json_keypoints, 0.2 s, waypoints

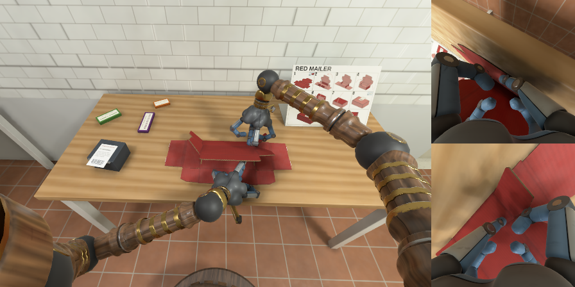R 719 -39 54, -26 10 -96, -96 -11 25, 18, tips 0 -3 180, 34 1 132, 0 34 132, -34 0 132. L 542 -11 16, 74 -29 -60, -56 22 -80, 15, tips 0 0 178, 34 0 132, 0 -34 132, -34 0 132. Base. Camera 109 14 728, 65 11 -76, 17 -99 0
{"right": {"points": [750.3, -51.1, 169.4, 736.9, -36.9, 49.5, 700.7, -41.0, 59.0], "thumb": [0.0, -2.7, 180.3], "index": [34.1, 0.6, 131.8], "middle": [0.2, 34.4, 132.0], "ring": [-34.2, 0.1, 132.2]}, "left": {"points": [453.1, 24.0, 88.8, 532.3, -7.2, 2.5, 552.0, -14.8, 30.3], "thumb": [0.0, 0.3, 178.3], "index": [34.5, -0.5, 131.7], "middle": [0.4, -34.2, 132.5], "ring": [-34.5, -0.3, 132.2]}, "base": [0.0, 0.0, 0.000]}

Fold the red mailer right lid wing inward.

{"right": {"points": [778.3, -66.8, 165.2, 748.9, -40.5, 49.7, 708.4, -39.5, 68.9], "thumb": [0.0, -9.9, 183.5], "index": [34.2, -0.2, 131.2], "middle": [0.1, 33.9, 132.2], "ring": [-34.3, 0.0, 132.3]}, "left": {"points": [454.7, 24.6, 78.7, 527.2, -3.4, -17.5, 560.7, -16.6, 30.1], "thumb": [0.0, 24.1, 188.3], "index": [33.9, 0.0, 132.0], "ring": [-34.4, -0.3, 132.0]}, "base": [0.0, -0.2, 0.000]}
